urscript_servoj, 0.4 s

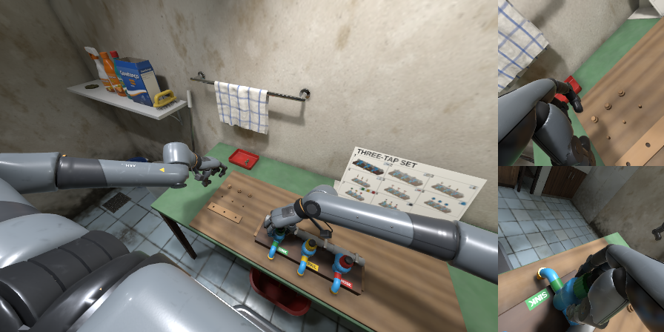R joints 73 38 -90 105 103 -42 -49, 412 73 107, 1 0 -100, -46 89 -1, 36, tips 17 20 124, 26 74 125, 6 72 124, -13 41 58. L joints -40 97 8 128 47 -28 45, 455 387 182, 1 0 -100, -99 16 -1, 22, tips 17 -19 107, 26 -73 109, 6 -44 74, -13 -40 66. Torso joints 746. Base. Camera 122 39 705, 63 35 -69, 48 -88 0
servoj([1.2820, 0.6588, -1.5764, 1.8308, 1.8018, -0.7385, -0.8614]) # right
rq_move(158) # right
set_thumb([0.017, 0.020, 0.124]) # right
set_index([0.026, 0.074, 0.125]) # right
set_middle([0.006, 0.072, 0.124]) # right
set_ring([-0.013, 0.041, 0.058]) # right
servoj([-0.7050, 1.6875, 0.1358, 2.2271, 0.8247, -0.4897, 0.7920]) # left
rq_move(195) # left
set_thumb([0.017, -0.019, 0.107]) # left
set_index([0.026, -0.073, 0.109]) # left
set_middle([0.006, -0.044, 0.074]) # left
set_ring([-0.013, -0.040, 0.066]) # left
set_torso([0.746])
set_base([0.000, 0.000, 0.0000])

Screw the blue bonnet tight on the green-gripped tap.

servoj([1.1809, 0.7809, -1.6716, 2.0466, 0.9550, -0.5460, 0.2430]) # right
rq_move(197) # right
set_thumb([0.018, 0.032, 0.121]) # right
set_index([0.025, 0.066, 0.124]) # right
set_middle([0.006, 0.067, 0.123]) # right
set_ring([-0.013, 0.042, 0.057]) # right
servoj([-0.7077, 1.6845, 0.1394, 2.2298, 0.8214, -0.4932, 0.7925]) # left
rq_move(196) # left
set_index([0.027, -0.073, 0.109]) # left
set_base([0.000, 0.000, 0.0002])
